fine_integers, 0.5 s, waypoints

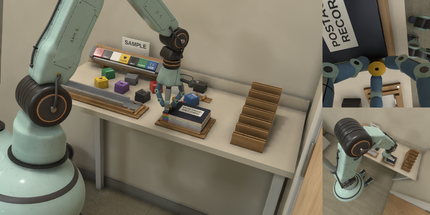R 400 -63 73, 0 0 -100, -92 39 0, 25, tips 0 -20 147, 19 11 147, -16 9 147. Base. Camera -449 -803 698, 64 59 -49, 70 -71 7
39971,-6267,7315,-17397,26118,-56,2455,0,-2014,14664,1899,1126,14663,-1606,940,14670,0,0,0

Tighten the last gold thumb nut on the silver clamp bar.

39901,-6256,7328,-16891,26446,-48,518,0,-942,14255,867,446,14165,-402,225,14137,-5,5,1
